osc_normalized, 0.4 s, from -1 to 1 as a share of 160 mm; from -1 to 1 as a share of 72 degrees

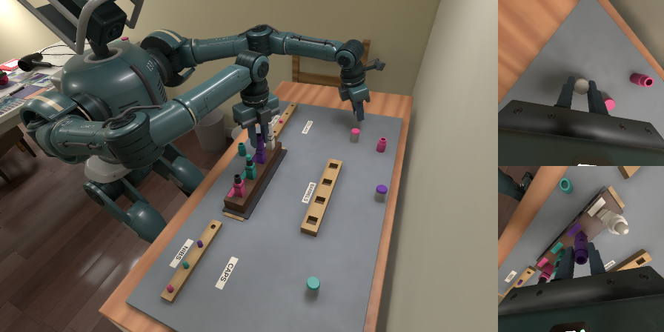R 459 36 127, -1 -1 -100, 53 84 -1, 24. L 672 331 66, 22 13 -97, 50 -87 -1, 24. Base. Camera 752 -512 604, -39 63 -67, 89 43 -11

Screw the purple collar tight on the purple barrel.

[0.000, 0.000, 0.000, 0.000, 0.000, -0.239, 0.77, 0.000, 0.000, 0.000, 0.000, 0.000, 0.000, 0.76, 0.000, 0.000, 0.000]
